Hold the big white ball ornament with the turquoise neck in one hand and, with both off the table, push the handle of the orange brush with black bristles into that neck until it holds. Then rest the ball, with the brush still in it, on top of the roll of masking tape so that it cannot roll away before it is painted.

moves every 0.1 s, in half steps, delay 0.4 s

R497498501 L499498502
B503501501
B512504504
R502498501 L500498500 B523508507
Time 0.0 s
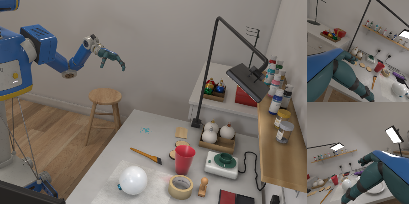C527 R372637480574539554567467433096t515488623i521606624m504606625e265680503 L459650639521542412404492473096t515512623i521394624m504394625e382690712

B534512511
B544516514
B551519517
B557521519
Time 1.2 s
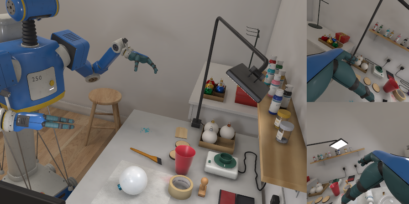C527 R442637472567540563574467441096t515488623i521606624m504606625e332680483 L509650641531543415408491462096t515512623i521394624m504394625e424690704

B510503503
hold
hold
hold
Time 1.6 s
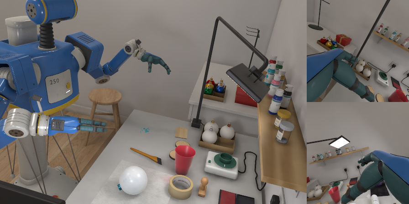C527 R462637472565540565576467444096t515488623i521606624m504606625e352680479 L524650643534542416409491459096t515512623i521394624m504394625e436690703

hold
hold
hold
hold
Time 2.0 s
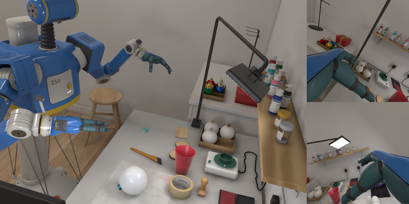C527 R461637472565539565576467444096t515488623i521606624m504606625e352680478 L522649643534542416409492459096t515512623i521394624m504394625e436690703

hold
hold
hold
hold
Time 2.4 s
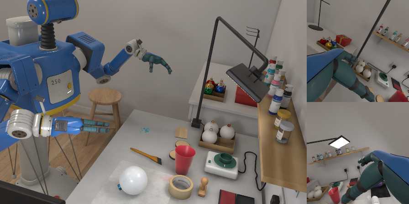C527 R461637472565540565576467444096t515488623i521606624m504606625e352680478 L523650643534542416409492459096t515512623i521394624m504394625e436690703

Li498500500m500513500
Li496500500m500539491
Li495500500m501556468
Lm502545454
Li498500500m502521461
hold
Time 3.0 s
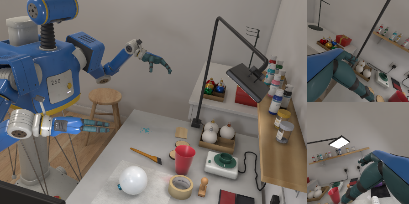C527 R461637472565539565576467444096t515488623i521606624m504606625e352680478 L523650642534542416409492459096t515512623i520394624m504403625e436690703

hold
hold
Ri500501500
Rt500495498i500507497m500503498
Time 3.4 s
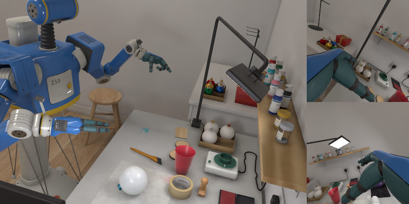C527 R461637472565539565576467444096t515488623i521606624m504606625e352680478 L523650642534542416409492459071t515512623i516395624m506456578e436690703

Rt500487494i500515492m500511494
Rt500481488i500521486m500519488
Rt500482486i500519485m500519486
Rt498489490
Rt500494494m500506494
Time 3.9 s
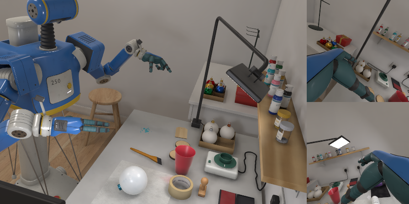C527 R461637472565539565576467444096t515483621i521611622m504610623e352680478 L523650642534542416409492459072t515512623i516394624m506456575e436690703

hold
hold
R501504503514504504500 L500502487504506495500t500498501i500502501m500500499
R506512507528506507500 L500510471511514492500t500492502i500507502m500500498
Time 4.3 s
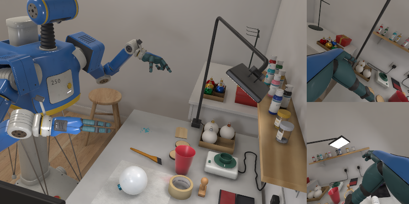C527 R461637472565539565576467444096t514465608i521629608m504629609e352680478 L523650642534542416409492459072t515512623i516394624m506456575e436690703

R509522509543510512500 L502518454517520488500t500495502i500505502m500500499
R511528510552512516500 L502522444520524485500t500485503i500513503m500500497
R513530510559516521500 L502526435524530482500t500498501i499500500m500500501
R515530511559516521500 L502528430524532482500t500493501i500506501m500500499
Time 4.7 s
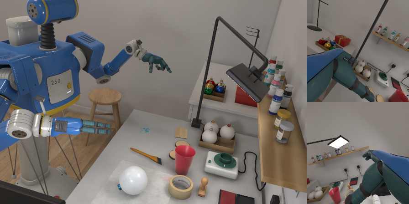C527 R462638472566535567575474440096t515463606i521630607m504630608e352680479 L523651640531544416407495463068t515510624i516398625m506456574e437690703

R514530513557516525500 L503530428523534480500t500502499i500496499m500500502
R514530513556516527500 L503532428523532480500t500491501i500508501m500500498
R514530513555516528500e503492495 L501534428523534480500t500502498i500498498m500500502
R514530513555516528500 L500534429523534480500
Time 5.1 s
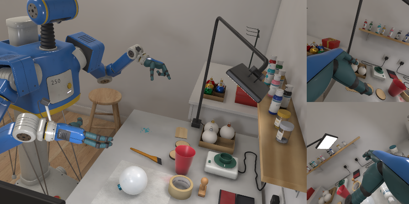C527 R465644474569518570570509429096t515463606i521630607m504630608e348681480 L524657627521554419402510482055t515501626i515406627m506456573e441689702

R514528513554516530500 L500536429520536481500t500503498i500497498m500500502
R514530513554516530500 L500536429520534481500t500497500i500503500
R514530513556516531500 L500538429518536480500t500484501i500516501m500500497
R516530512556518531500 L499538431517538482500t500495500i500504500m500500499
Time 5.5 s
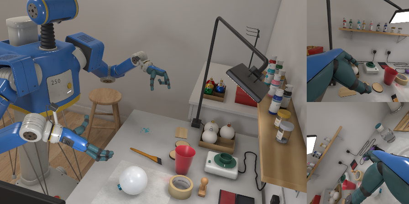C527 R468650477574505567557548433096t515463606i521630607m504630608e348679479 L524664613511565425403525508052t515499625i515407626m506456574e447687701

R516530514553520532500 L499540433517538484500t500488500i500511500m500500498
R516530514552520531500 L500538436518536484500t500504497i500499492m500500502
R513528515552522531500 L500540436518538484500t500500494i500500495
R513528515549524532500 L499540437518538484500t500498499i500501500m500500499
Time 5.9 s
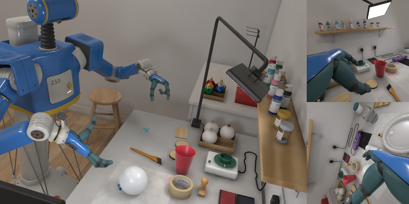C527 R472656479581497558536581453096t515463606i521630607m504630608e351677477 L524673598502574433413534535039t516490625i515416626m506456573e456684698

R513530515548524534500e533500496 L498540439517538484500t500504498i500497498m499500500
R514528513548526534500 L499538442517538484500t500501494i500500492
R513528515547528536500 L501538443518540484500t500502493i500499492m500500501
R515526516545528537500 L500538445518540486500t499497491i500502492
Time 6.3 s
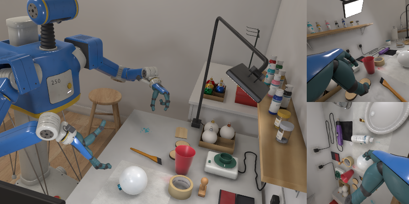C527 R475663481590498544511598482096t515463606i521630607m504630608e356675475 L524682586494582443429536561037t516489621i515417622m506456574e467681693

R515524516545528537500 L499536446516540485500t500495492i501504493
R513522515544528538500 L500534449516540485500t500495494i500503496
R511522514543526540500 L503532453516540485500t500494498i500505499m500500499
R513522515543526540500 L502530454516540485500t500499497i500501498m500500501
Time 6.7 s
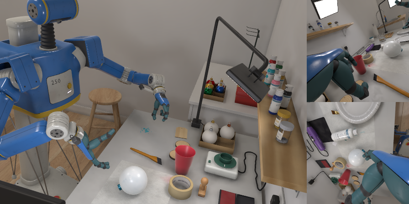C527 R478669483596509527486598515096t515463606i521630607m504630608e363675474 L524690574489589456453534581037t516490614i515418613m506456574e477679683

R513522515543526540500 L503530457516540485500t500497500i501504498m500500499
R513522515542526542500 L503528457516540485500t500501499i500499499m500500501
R512520512543526540500 L504526460514540484500t500501499i500498500
R513520515544526538500e550504511 L505522462514540484500
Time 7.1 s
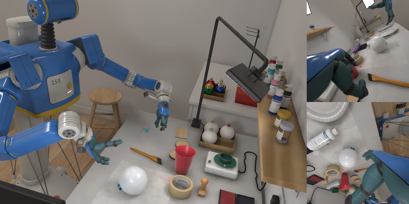C527 R481675485594529515467582547096t515463606i521630607m504630608e371673473 L525698565488595470480527594028t516483609i516423609m506456574e485678670

R511520514544528538500 L505522467513540486500
R511520514545528537500 L505520467515540487500
R512518512543530536500 L504518469515540487500
R511520514542532533500 L505514471512536488500
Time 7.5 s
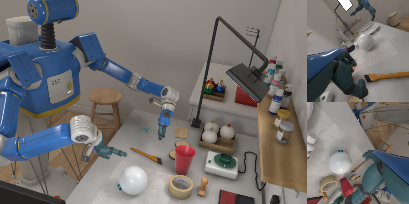C527 R484681488585551511459553574096t515463606i521630607m504630608e381672474 L526704557491598483510518598030t516484607i516422608m506456575e491676656

R509518513539532530500 L505512476510532489500
R507516512535530525500 L504510482509526491500
R505510509524524520500 L502506487507520494500
R504506506516516514500 L502502492504512495500
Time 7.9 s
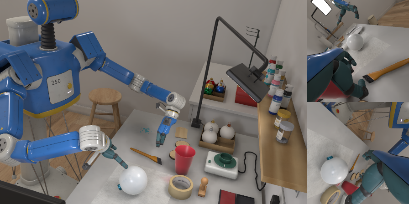C527 R486686490573568512467518593096t515463606i521630607m504630608e387673476 L527708551496600494537507593030t516484607i516422608m506456575e495672642

R502502505508508506500 L499498497504506497500
L499498502
hold
R497496501
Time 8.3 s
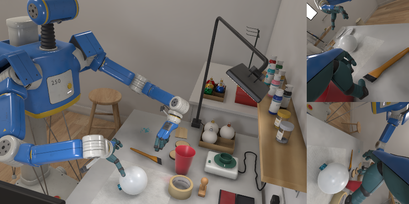C527 R487689492564576514483497598096t515463606i521630607m504630608e388675478 L528711548500600499550501586030t516484607i516422608m506456575e497669634

hold
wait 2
R496494503 L496494503
hold
hold
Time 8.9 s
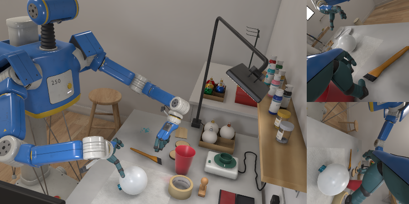C527 R487690492564576514484495599096t515463606i521630607m504630608e388676478 L529711548500600501551499586030t516484607i516422608m506456575e497668633

hold
R505520504 L493518501
R513546506 L487538498498502499500
R519564507e517526521 L483552499
R523566507 L486554498497502501500
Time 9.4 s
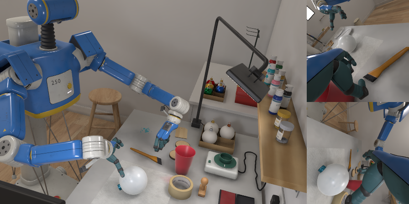C527 R487689492564576514484495599096t515463606i521630607m504630608e388676478 L528710548500600500551500586030t516484607i516422608m506456575e497668633

R524558509 L487552500499502502500
R525546508 L491546500500502500500
R528540507 L495536502
R528538507 L499526502
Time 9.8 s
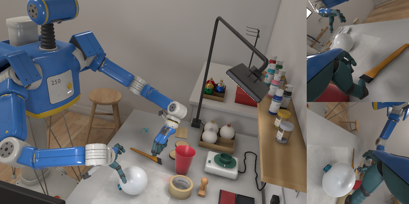C527 R490701493564576515484495599096t515463606i521630607m504630608e390680481 L526720547500600499552500585030t516484607i516422608m506456575e494673633

R525532508 L499518502
R521524508 L497514501
R511514505 L497508501
R503504504
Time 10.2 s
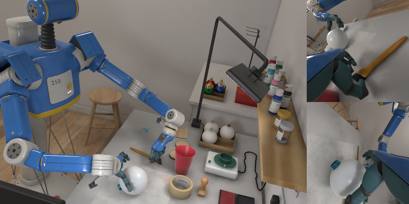C527 R496710494564576514484495599096t515463606i521630607m504630608e395681484 L525728547500600500553500585030t516484607i516422608m506456575e493676632

hold
hold
Rt500505505i500494505m500495505 Lt501495499i500505500
hold
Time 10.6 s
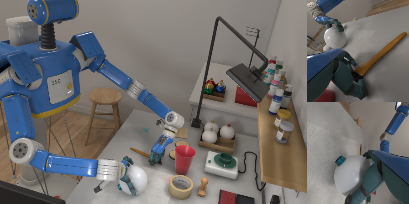C527 R499714495564576514484495599096t515463606i521630607m504630608e398682486 L525730547500600500553500585030t516484607i516422608m506456575e492677632

Ri500494505m500495504 Lt501495500i501505500
Rt500503502i500495504m500495504 Lt500497500i500505500
Rt500503502i500495504m500495504 Lt500498500i500505500
Rt500503502i500495504m500495504 Lt500498500i500505500
Rt500503502i500494504m500495504 Li500505500
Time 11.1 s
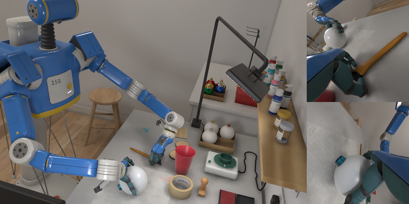C527 R499714495564576514484495599096t515468611i521624612m504625613e398682486 L525730547500600499553500585023t517480606i516426607m506456575e492677632

Rt500503502i500494504m500495504 Lt501497500i501504500
Rt500503502i500494504m500495504 Lt500498499i500502499m500500499
Rt500504502i500495503m500494503 Lt500493497i501506497m500500497
Rt500504502i500494503m500494503 Lt501488496i502511495
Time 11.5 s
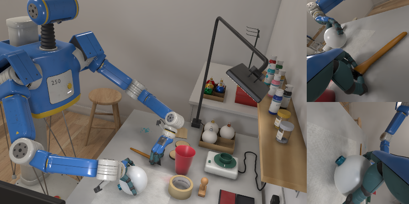C527 R499714495564576514484495599096t515472614i521618617m504619618e398682486 L525730547500600499553500585018t517477606i517432607m506456575e492677632

Rt500504502i500494503m500494503 Lt501488496i502512495m500500497
Rt500504503i500498501m500495503 Lt501487496i502514494m500500497
Rt500499500i500501500m500495502 Lt501487496m500500497
Ri500501499m500495501 Lm500500497
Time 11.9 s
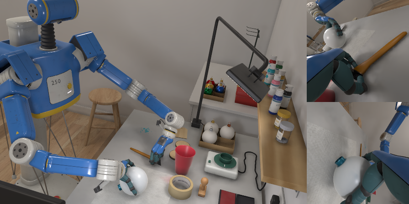C527 R499714495564576514484495599096t515477617i521611621m504612622e398682486 L525730547500600500553500585015t517475605i517433607m506456572e492677632

Rm500495501 Lm500500497
Rt500505501i500495502m500499500
Rt500515505i500489504m500497501 Lm500500497
Rt500523507i500483505m500493501
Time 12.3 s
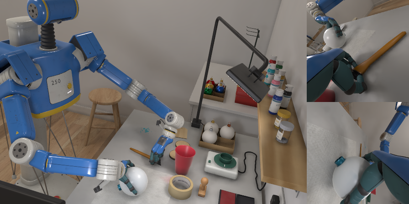C527 R499714495564576514484495599096t515477617i521611622m504606625e398682486 L525730547500600500553500585015t517474606i517433607m506456568e492677632

Rt500523506i500482505m500489501 Lm500500497
Ri499482505
hold
Ri499480505 Lm500499499
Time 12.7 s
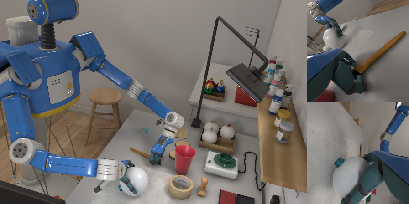C527 R499714495564576514484495599096t515482619i521608623m504606625e398682486 L525730547500600500553500585014t517474606i517433607m506456565e492677632

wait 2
R504484500504504500500 L499486502
R507470499512510499500 L501474503500498500500
R516466499527522495500 L503466504498492499500
R521474497537532493500 L504464506499486497500
R526478497546538491500 L510458511500476496500
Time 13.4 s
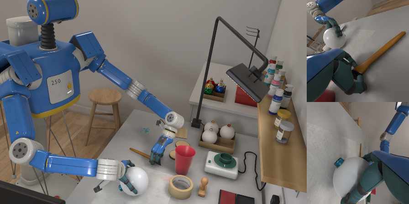C527 R499713495564576514484495599096t515483620i521608623m503606625e398682486 L525730547500600500553500585015t517474606i517433607m506455563e492677632

R529476496549542490500 L517448515498466495500
R529480496551542491500t499520504m501489501 L520438518496458494500
R530478497551542491500e493546543 L524428520496452494500
R529478498548542492500e493546548 L530422516495450491500
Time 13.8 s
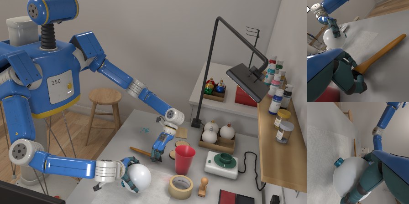C527 R503708494568571517500476597096t516483620i521608623m503606625e396685488 L526724548501600499547500588015t517474606i517433607m506455563e493675636

R529478500548544492500 L537420511494452488500
R529480500549546490500 L542420504495454487500e516464518
R530480501549546490500 L547422500496458485500
R530480503546546491500 L551422495495462482500
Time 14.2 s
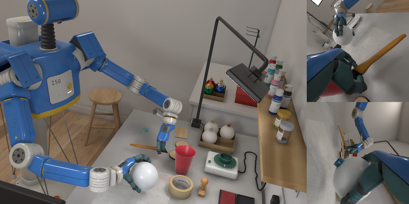C527 R510704494578560520524444579096t515483620i521608623m504605625e394694496 L531712551506600499519500598015t517474606i517433607m506455563e495673646

R531480506546546491500 L553424492495466482500
R529482509545546490500 L553426490495468482500
R528482511544548492500 L553428490495468482500
R528482511538546494500t498519503i498480504m502488501 L550434488497472483500
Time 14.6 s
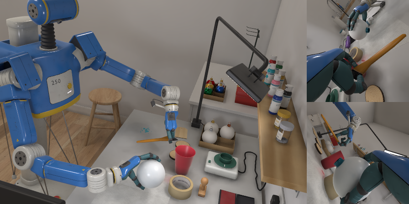C527 R516700493586550513540420545096t515483620i522608623m504605625e392703507 L540696552516599499488503599015t517474606i517433607m506455563e497666649

R526482510536542495500e507504514 L545440488496476485500
R525480512535540492500e505482462 L544442487496478485500
R525480512535544492500e517478464 L548440487497476483500
R527484513537550496500e540480495 L550436484498472481500
